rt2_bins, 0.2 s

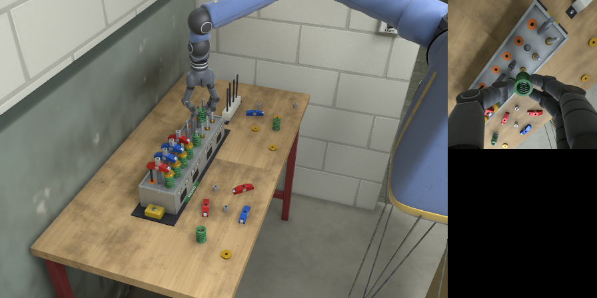R 878 -236 220, 0 0 -100, -77 -64 0, 25, tips 0 -25 176, 15 22 178, -15 23 178. Base. Camera 251 1156 1162, 29 -75 -60, -93 -36 0

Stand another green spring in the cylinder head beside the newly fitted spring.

0 129 128 122 130 129 130 239 128 128 128 128 128 128 128 128 128 128 128 128
